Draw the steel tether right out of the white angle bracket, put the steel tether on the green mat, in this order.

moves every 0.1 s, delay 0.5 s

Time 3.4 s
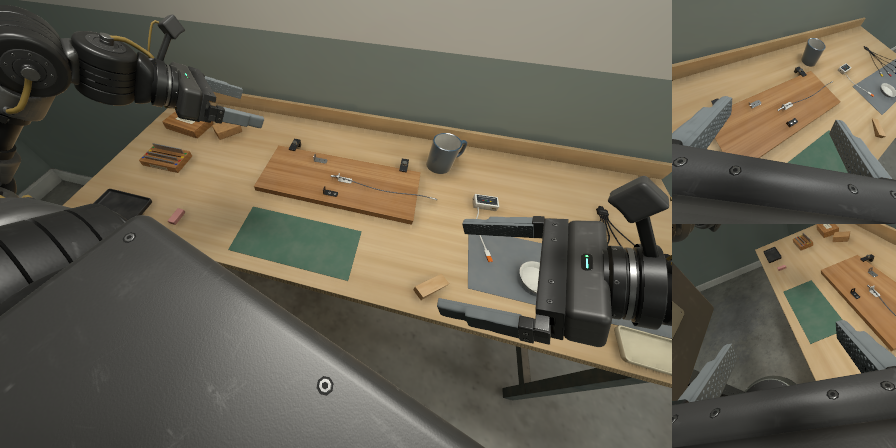C555 R538576293422549539546502589110e640511239 L461580380574552541550497414110e370576317

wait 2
L501501500
L501503501499501500500
L502506503e503504503
L503508504499502500500e505508505
L505511505498502500500e506509506
L506513505497503500500e507509507
L508515506497504500500e509510509
L510517506497505500500e510511510
L512519507497505500500e511512511
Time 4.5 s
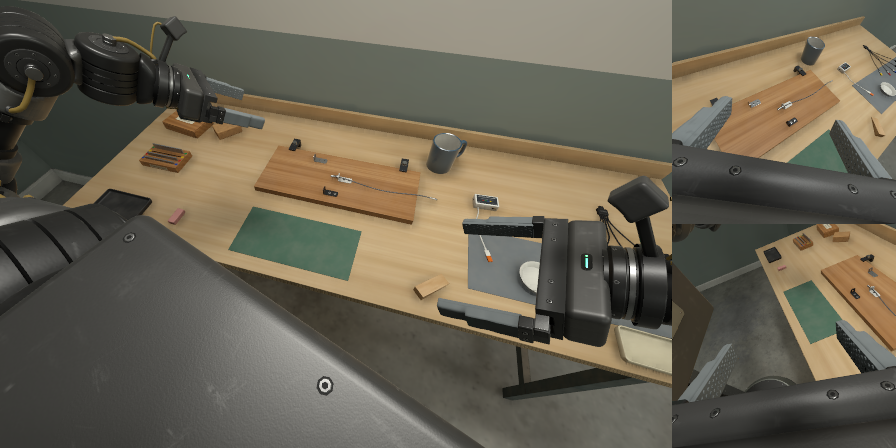C555 R538576293422549539546502589110e640511239 L462582380575553540549496413110e371577318

L514521506497506500500e513511513
L517523506497507501500e515511515
L519524505497508502500e517509518
L522525505498509502500e519509519
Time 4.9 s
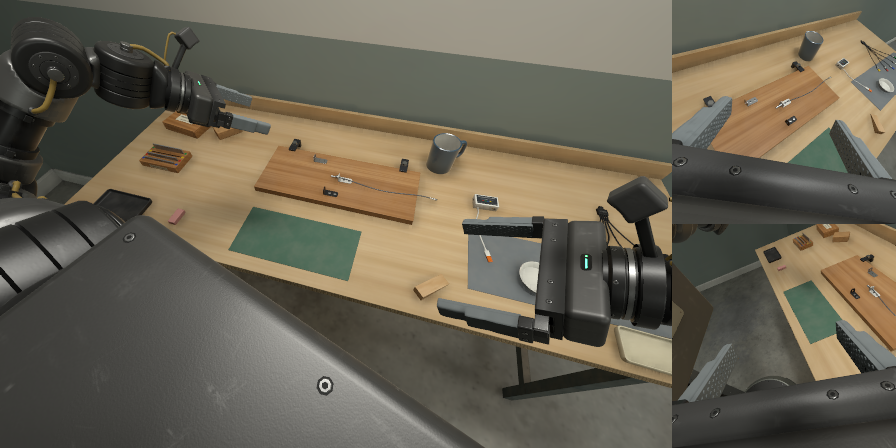C555 R538576293422549539546502589110e640512239 L464587382576554535546493411110e374580321

L523525504498509502500e520507520
L524524503498510503500e521505521
L525524503499511504500e522502522
L525523502499512504500e524500523
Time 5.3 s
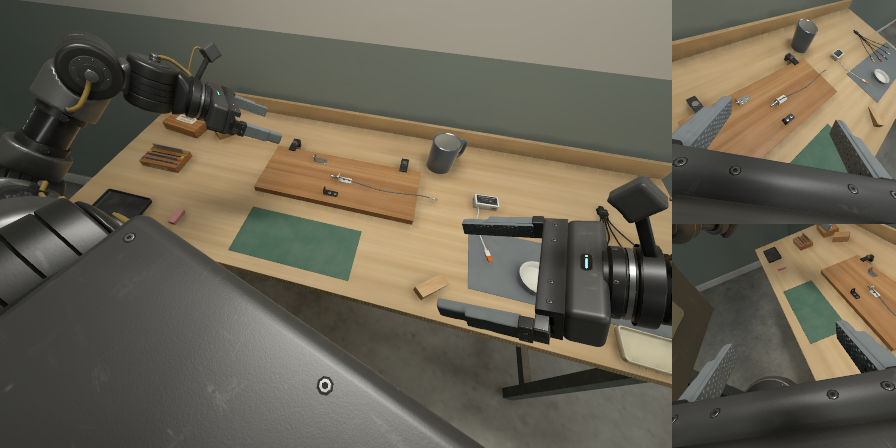C555 R538576293422549539546502589110e640511239 L471596385579556525537489408110e381585328

L524522502500512505500e524497523
L522521501501512506500e523494523
L520521502501512507500e523491523
L517519503502512507500e523489522
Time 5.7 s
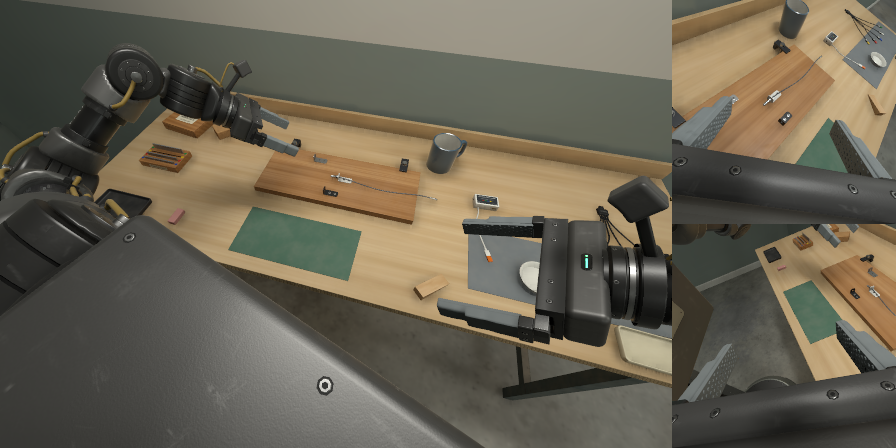C555 R538576293422549539546502589110e640511239 L479605387580559514526487404110e387587334

L514516504503511508500e522486521
L511514504503510508500e521485519
L507513505503510508500e520483518
L504511507504510509500e519481517
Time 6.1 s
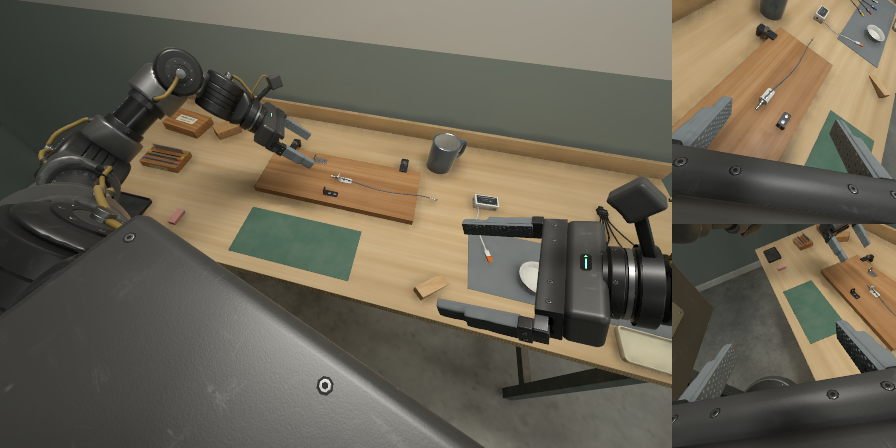C555 R538576293422549539546502589110e640512239 L489614388577564501510488401110e396586344

L500509509504508509500e517481515
L497506510504507509500e515480513
L495504510504506508500e513481511
L494503511504506507500e511482509
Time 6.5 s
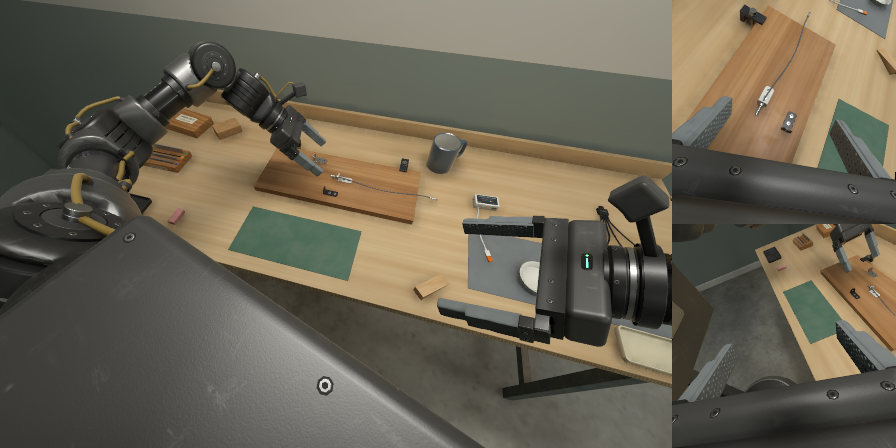C555 R538576293422549539546502589110e640511238 L495621389569572491496492400110e405581352

L493502510504505507500e510483508
L493500510504504506500e508484507
L493499508503503505500e506487505
L494499507502502504500e506492504
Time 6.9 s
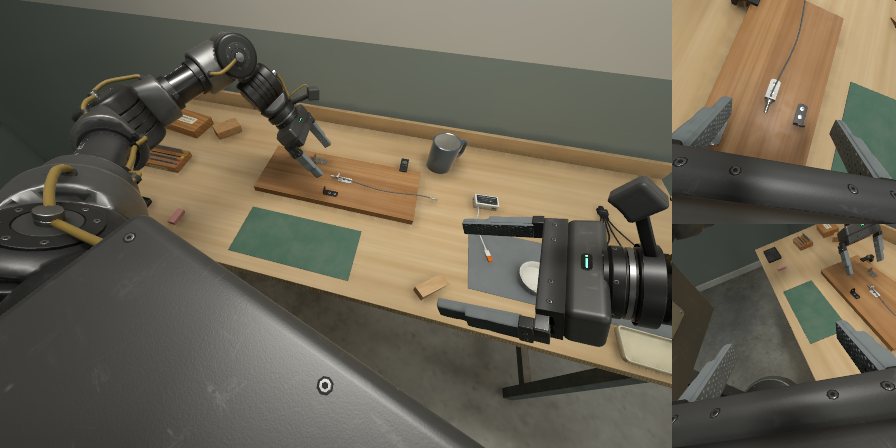C555 R538576293422549539546502589110e640511239 L495625392559580487484495401110e412574358

L495499505502502503500e505494504
L497500503501501502500e503494503
hold
L499500500500500501500
